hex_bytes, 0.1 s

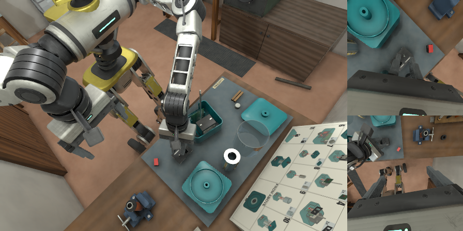R -216 382 169, 0 100 0, -58 0 -82, 110. L -71 628 200, -9 94 -33, -97 0 25, 24. Base. Camera 707, -12 87 47, 99 14 0

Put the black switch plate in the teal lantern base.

8008008008008008000007F67FA852800800800C8F800800800
